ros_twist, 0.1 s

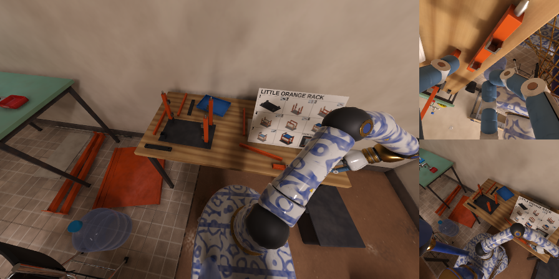R 323 -335 853, 7 61 -79, -99 10 0, 26, tips 0 -46 146, 8 4 147, -7 4 147. Base. Camera 13 155 1445, 58 4 -81, 7 -100 0

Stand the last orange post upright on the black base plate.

twist: {linear: {x: 0.000, y: 0.000, z: 0.000}, angular: {x: 0.00, y: 0.00, z: 0.00}}
gripper: {position: 0.025}
thumb: {thumb_x: 0.000, thumb_y: 0.000, thumb_z: 0.000}
index: {index_x: 0.000, index_y: 0.000, index_z: 0.000}
middle: {middle_x: 0.000, middle_y: 0.000, middle_z: 0.000}
cmd_vel: {linear: {x: -0.047, y: -0.114}, angular: {z: 0.02}}
